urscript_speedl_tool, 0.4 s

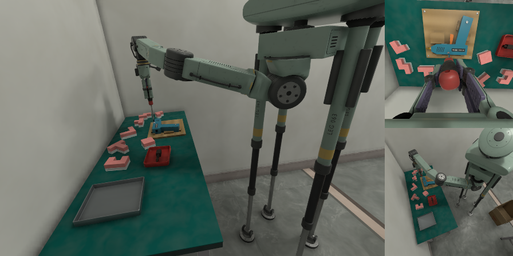R -250 197 936, 0 100 0, 16 0 -99, 31. Base. Camera 414, -3 41 91, 100 7 0

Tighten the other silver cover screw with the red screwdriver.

speedl(in_tool([0.003, 0.005, 0.001, 0.01, 0.00, -2.23]), a=5)
rq_move(207)
set_base([0.000, 0.000, 0.000])
